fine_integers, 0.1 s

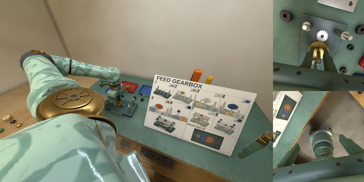R 411 -27 249, 0 0 -100, 0 -100 0, 110. L 243 558 47, 0 1 -100, 77 64 0, 27. Base. Head 62 39. Camera 131 76 524, 37 69 -63, 88 -47 0
41070,-2668,24902,-31414,6,13,11000,24345,55798,4702,-13362,-28409,-92,2670,0,0,0,10817,6767

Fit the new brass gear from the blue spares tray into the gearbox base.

41069,-2641,24910,-31415,4,8,11000,24292,55859,4557,-13351,-28396,-120,4371,-7,6,2,10813,6767
